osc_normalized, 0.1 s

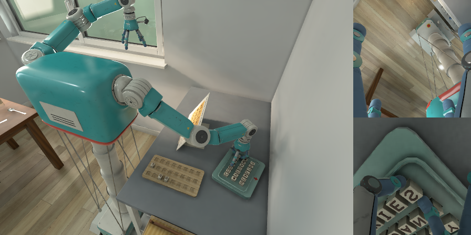R 276 -723 40, -1 0 -100, -26 -96 0, 25, tips 0 -19 123, 91 0 113, 0 19 123, -91 0 113. L 419 -16 540, 0 0 -100, 0 -100 0, 126, tips 0 73 123, 73 0 123, 0 -73 123, -73 0 123. Base. Camera -476 -656 894, 70 30 -65, 39 -92 0

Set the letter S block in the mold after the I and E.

[-0.002, 0.002, 0.003, 0.000, 0.000, 0.000, 0.57, 0.000, 0.000, 0.000, 0.000, 0.000, 0.000, 0.000, 0.000, 0.000, 0.000, 0.000, 0.000, 0.000, 0.000, 0.000, 0.000, 0.000, 0.000, -1.00, 0.000, 0.000, 0.000, 0.000, 0.000, 0.000, 0.000, 0.000, 0.000, 0.000, 0.000, 0.000, 0.000, 0.000, 0.000]
